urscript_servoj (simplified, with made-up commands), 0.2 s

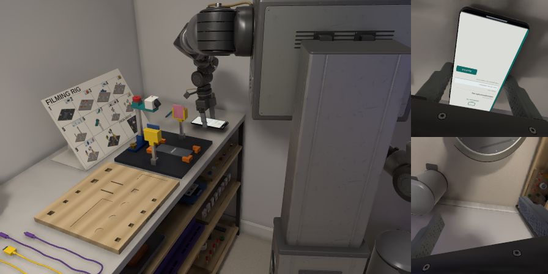R joints -15 5 -29 126 -13 -109 41, 261 -120 44, 4 0 -100, 0 100 0, 110. L joints 77 20 -127 43 -49 27 13, 622 323 38, -5 -13 -99, 93 -37 0, 75. Torso joints 879. Base. Camera -750 233 703, 88 7 -48, 7 -100 -2
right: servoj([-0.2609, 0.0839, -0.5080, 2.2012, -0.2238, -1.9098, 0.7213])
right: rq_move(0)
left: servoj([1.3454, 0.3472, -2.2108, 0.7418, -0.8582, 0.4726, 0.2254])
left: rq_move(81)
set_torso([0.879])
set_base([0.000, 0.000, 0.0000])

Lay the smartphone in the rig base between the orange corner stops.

left: servoj([1.4028, 0.4044, -2.2372, 0.9066, -0.8565, 0.4371, 0.0929])
left: rq_move(104)
set_base([0.000, 0.000, -0.0001])
